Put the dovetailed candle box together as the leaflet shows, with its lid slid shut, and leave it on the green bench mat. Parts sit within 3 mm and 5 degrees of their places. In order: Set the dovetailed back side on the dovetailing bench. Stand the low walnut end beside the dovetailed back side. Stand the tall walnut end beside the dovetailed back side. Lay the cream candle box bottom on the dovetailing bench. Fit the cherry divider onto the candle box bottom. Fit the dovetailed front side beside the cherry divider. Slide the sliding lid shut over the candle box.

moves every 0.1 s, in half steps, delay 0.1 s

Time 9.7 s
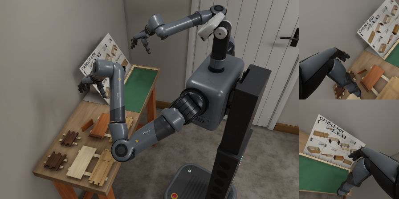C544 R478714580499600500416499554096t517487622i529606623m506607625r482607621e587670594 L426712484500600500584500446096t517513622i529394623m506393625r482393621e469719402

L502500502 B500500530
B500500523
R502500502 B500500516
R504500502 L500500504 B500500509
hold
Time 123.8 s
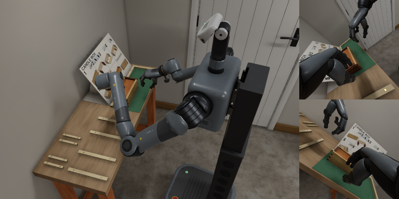C544 R488755547475597507408474528034t517522623i526572625m506572625r487540566e603737574 L451747514502600504472504404028t516476624i526431625m506431625r487460567e476731414

L503494478
R500500500
hold
hold
L500500500
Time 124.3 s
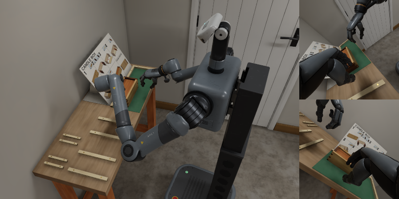C544 R488755547475597507408474528034t517522623i526572625m506572625r487540566e603737574 L451746510502600503472504404028t516476624i526431625m506431625r487460567e476731412

hold
hold
hold
hold
hold
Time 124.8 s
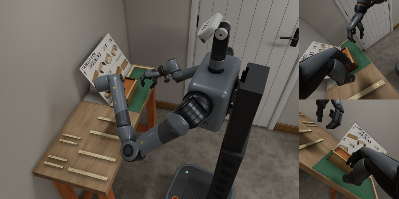C544 R488755547475597507408474528034t517522623i526572625m506572625r487540566e603737574 L451746510502600503472504404028t516476624i526431625m506431625r487460567e476731412

hold
hold
hold
hold
hold
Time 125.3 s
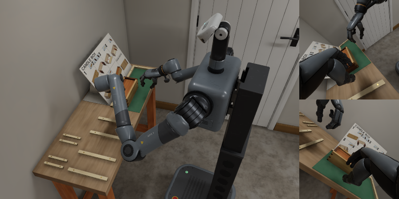C544 R488755547475597507408474528034t517522623i526572625m506572625r487540566e603737574 L451746510502600503472504404028t516476624i526431625m506431625r487460567e476731412

done
